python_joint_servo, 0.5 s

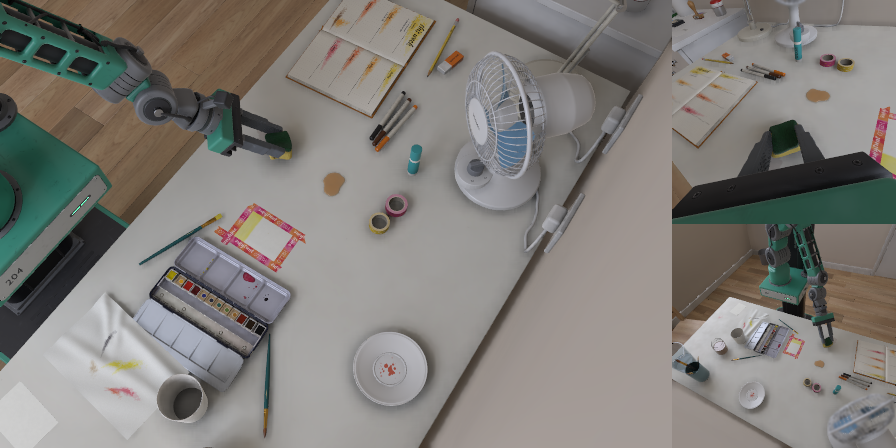R joints -65 11 34 110 19 -18 -158, 375 438 40, 55 48 -68, 66 -75 1, 39. Torso joints 445. Camera 863 -43 1121, -24 34 -91, 83 56 -1
arm.servo_j([-1.141, 0.186, 0.587, 1.925, 0.324, -0.317, -2.752])
arm.gripper.move(0.039)
torso.move(0.445)

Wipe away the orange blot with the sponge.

arm.servo_j([-1.022, 0.314, 0.549, 1.753, 0.371, -0.231, -2.724])
arm.gripper.move(0.038)
